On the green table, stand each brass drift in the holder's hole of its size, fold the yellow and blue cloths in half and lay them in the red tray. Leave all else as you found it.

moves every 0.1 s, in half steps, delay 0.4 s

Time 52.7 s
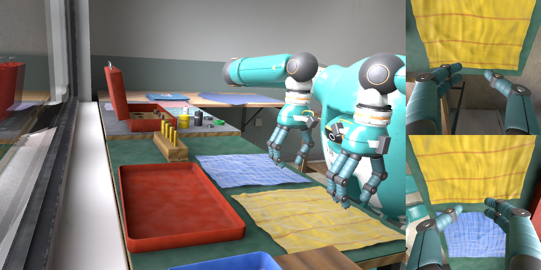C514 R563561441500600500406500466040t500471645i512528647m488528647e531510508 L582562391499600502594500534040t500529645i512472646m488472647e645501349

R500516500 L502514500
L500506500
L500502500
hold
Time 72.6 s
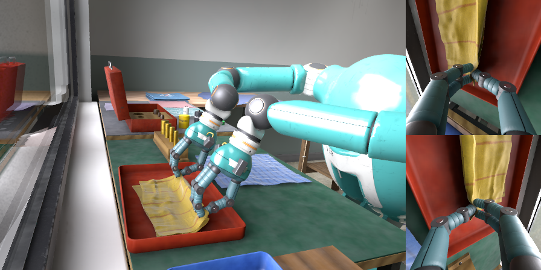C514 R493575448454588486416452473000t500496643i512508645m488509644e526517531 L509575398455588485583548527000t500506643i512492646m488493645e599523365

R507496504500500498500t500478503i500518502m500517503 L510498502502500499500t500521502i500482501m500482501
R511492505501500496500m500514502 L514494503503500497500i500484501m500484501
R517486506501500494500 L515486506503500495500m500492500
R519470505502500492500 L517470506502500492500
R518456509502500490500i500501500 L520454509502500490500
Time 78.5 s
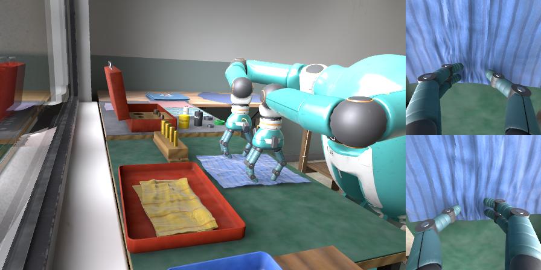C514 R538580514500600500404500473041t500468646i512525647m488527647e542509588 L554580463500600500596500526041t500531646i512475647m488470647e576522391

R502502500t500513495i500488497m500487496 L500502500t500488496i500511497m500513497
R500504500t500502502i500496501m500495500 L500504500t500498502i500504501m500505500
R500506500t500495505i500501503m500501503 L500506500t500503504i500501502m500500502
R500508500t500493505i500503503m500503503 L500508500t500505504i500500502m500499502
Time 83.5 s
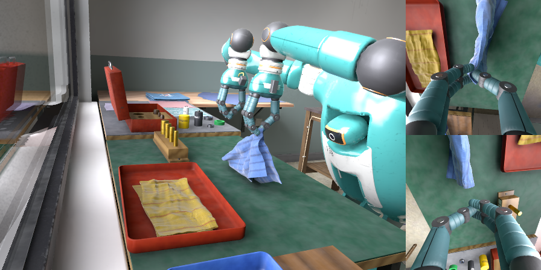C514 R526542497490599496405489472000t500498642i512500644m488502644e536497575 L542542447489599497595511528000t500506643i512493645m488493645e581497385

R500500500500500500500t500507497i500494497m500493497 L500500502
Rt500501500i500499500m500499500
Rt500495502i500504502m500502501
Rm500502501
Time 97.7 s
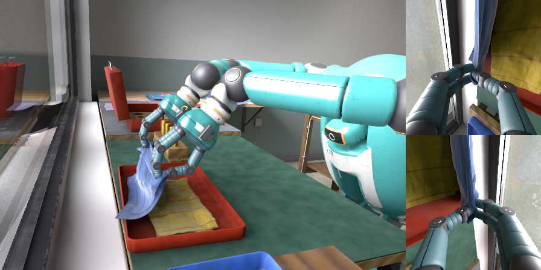C514 R473557448440577480426437476000t500493642i512506645m488506645e526510532 L489557399440577480574563524000t500506643i512493645m488493645e589511373

R536530511503500488500 L538530513505500489500
R533524510505500489500 L533526510505500489500
R529522509505500489500 L527522507503500488500
R521514505502500492500 L519514507502500492500
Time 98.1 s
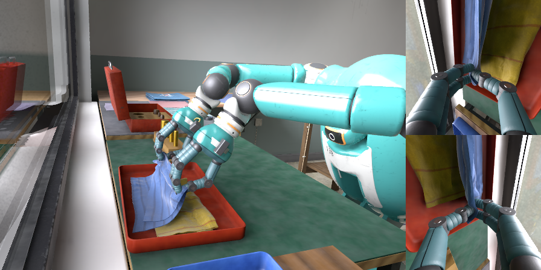C514 R483566451446582483422443475000t500493642i512506645m488506645e525514535 L499566402446582482578557525000t500506643i512493645m488493645e592514370

R511510505501500496500 L511508505501500496500
R505504503500500498500 L505504503
L502502500500500498500
hold
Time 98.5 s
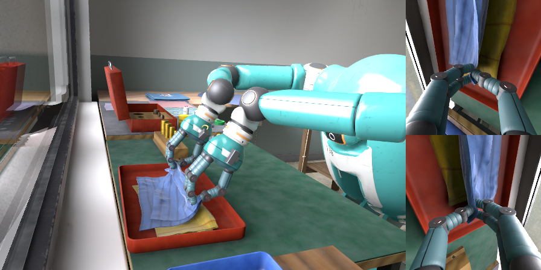C514 R490571453453587485417450473000t500493642i512506645m488506645e525515536 L506571404453587485583550527000t500506643i512493645m488493645e594515368

L500500500
Rt500506499i500508502m500492496
Rt500514493i500506500m500490495
Ri500506500
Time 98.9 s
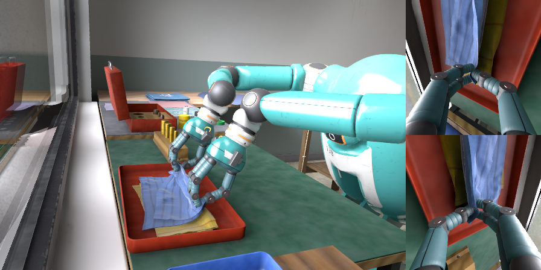C514 R492573454454588485416452473000t500493642i512506645m488506645e525515537 L508573405455588485584548527000t500506643i512493645m488493645e594516368

Ri500506500m500490495
Ri500508501
Rt500511494i500508501
Ri500508501
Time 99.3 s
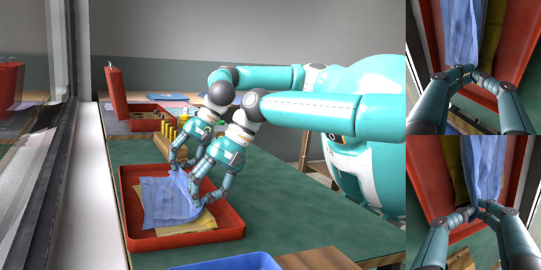C514 R492573454454588485416452473000t500495642i512512646m488507645e525515537 L508573405455588485584548527000t500506643i512493645m488493645e594516368

Ri500508501
Ri500508500
Ri500507500
hold
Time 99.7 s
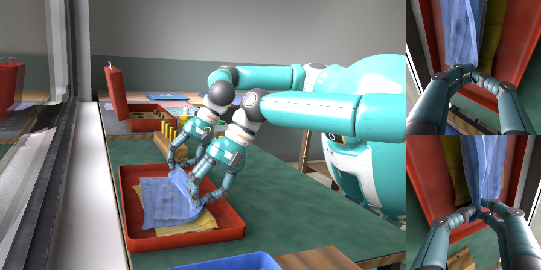C514 R492573454454588485416452473000t500496642i512520646m488508645e525515537 L508573405455588485584548527000t500506643i512493645m488493645e594516368

hold
hold
hold
hold
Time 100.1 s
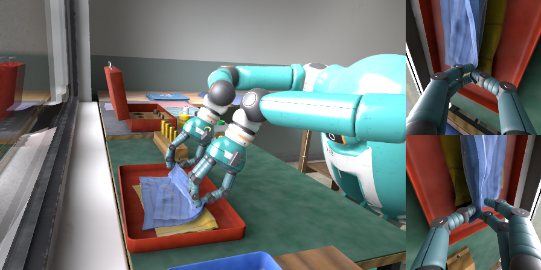C514 R492573454454588485416452473005t500496642i512528647m488508645e525515537 L508573405455588485584548527000t500506643i512493645m488493645e594516368

Rt500503499m500491496
Rt500516489m500489495
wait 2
Rt500516488
Rt500516488m500489495
hold
Rt500514489m500488495
Rt500514490m500488495
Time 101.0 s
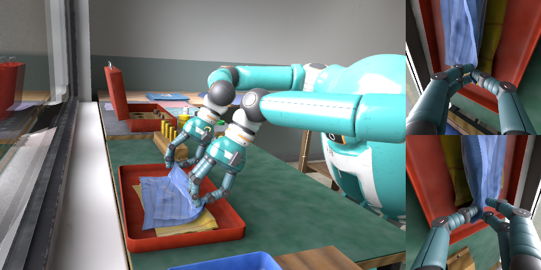C514 R492573454454588485416452473003t500500640i512530647m488509645e525515537 L508573405455588485584548527000t500506643i512493645m488493645e594516368

Rt500513490m500488495
Rm500488495
Rt500511491m500488495
Rm500488495
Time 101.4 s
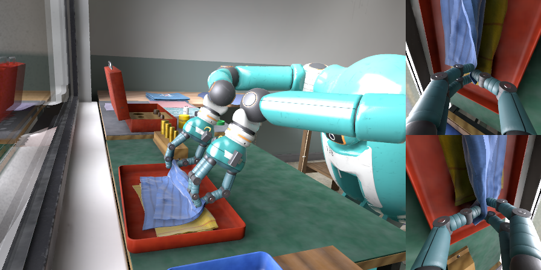C514 R492573454454588485416452473000t500505636i512530647m488512646e525515537 L508573405455588485584548527000t500506643i512493645m488493645e594516368

Rt500510489m500488496
Rt500506495m500488496
Rt500505496
Rt500504496
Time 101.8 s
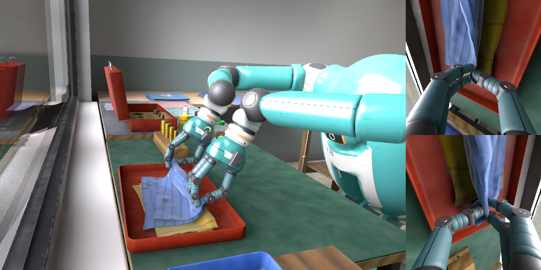C514 R492573454454588485416452473000t500510633i512530647m488514646e525515537 L508573405455588485584548527000t500506643i512493645m488493645e594516368

hold
hold
Rt500504496
Rt500504496m500488495
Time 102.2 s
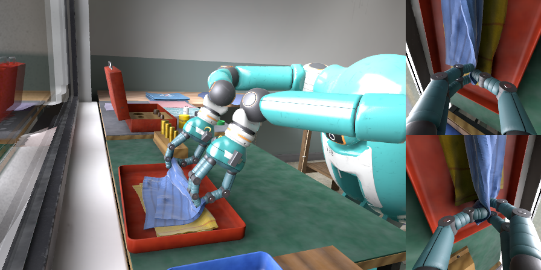C514 R492573454454588485416452473000t500514629i512530647m488515646e525515536 L508573405455588485584548527000t500506643i512493645m488493645e594516368

R498498500t500503497
R496496499 L497498497500500502500
R490494498499500504500t500504496 L491494496499500504500
R483488496499500506500 L483488494499500506500
R477482492496500507500 L475482492496500507500
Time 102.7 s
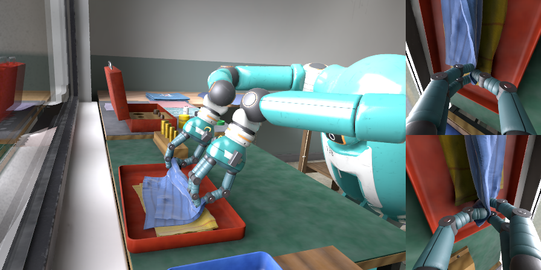C514 R492573454454588485416452473000t500513628i512530647m488514646e525515536 L508573405455588485584548527000t500506643i512493645m488493645e594516368

R469476490496500509500t500505496 L470476488496500509500
R464474489495500511500t500505495 L464472487497500512500
R460468488495500511500 L460466486497500514500
R458464488497500512500 L458464486495500511500
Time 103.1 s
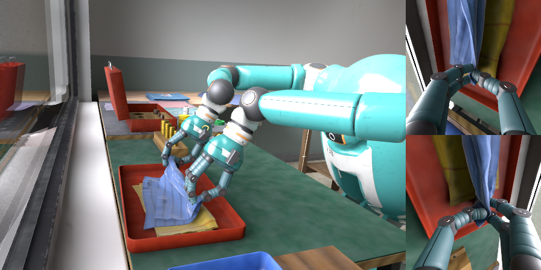C514 R489571453452586485418450473000t500513628i512530647m488514646e525515536 L505571404452586485582550527000t500506643i512493645m488493645e594515368

R456458487497500512500t500505495m500488495e501478488 L456460485496500509500
R454458487496500509500t500505495 L454458485498500510500
R454456487496502507500 L456456485498500508500
R458456486t500503496 L458456486
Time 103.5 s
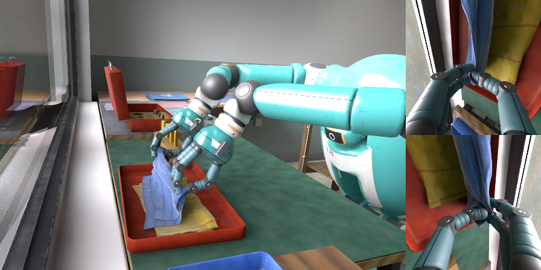C514 R481564450445582482422442475000t500514627i512530647m488513645e525513535 L497564401445581482578558525000t500506643i512493645m488493645e592514370

R460454486500500500500 L458454486500500500500
R458452488501500496500 L458452486501500496500
R458450488502500492500t500503496m500489495 L460452486501500494500
R460450488502500492500t500504496m500489495 L462452489501500494500
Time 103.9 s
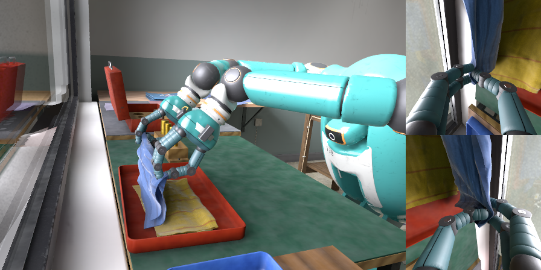C514 R471555447440578481426437476000t500515625i512530647m488513645e526510531 L487555398440578481574563524000t500506643i512493645m488493645e589511373

R466456489501500494500t500504496m500489495 L466456489501500494500
R469464492501500496500t500504495m500489495 L469462490501500494500
R479476495501500496500t500504495 L479476493501500496500
R489484495m500489495 L489486495500500498500
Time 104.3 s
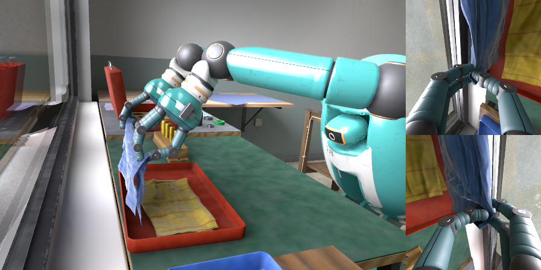C514 R462545444444580482423441476000t500515624i512530647m488511644e527505523 L478545395443580482576560525000t500506643i512493645m488493645e583506380

R497492497t500504495m500489495
Rt500504495m500489495 L499498498
R498500501t500505494
Rm500489495 L500500500
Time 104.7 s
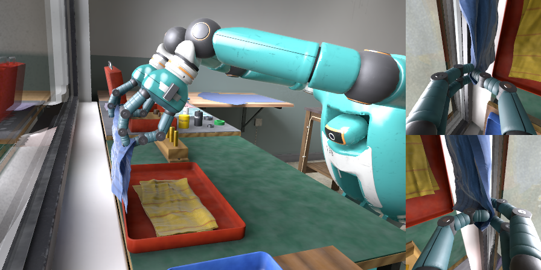C514 R456538442447583482421444475000t500516621i512530647m488510643e530501514 L472538394446582483579557525000t500506643i512493645m488493645e577502390

Rt500504495m500489495
Rt500503496
Rm500489495
Rm500489495
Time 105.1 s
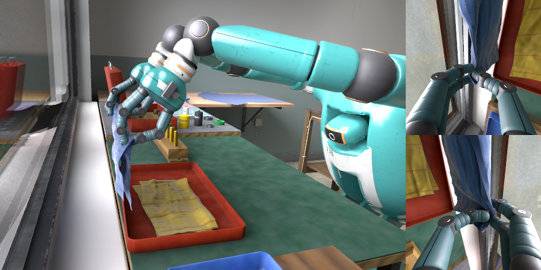C514 R456537442446583482421443475000t500516621i512530647m488509642e530501512 L472537393446583483579556525000t500506643i512493645m488493645e576501391

Rt500504495m500489495
R504502501 L502504500
R508508502t500505495m500489495 L506508501
R513518505500500502500 L514516503499500504500
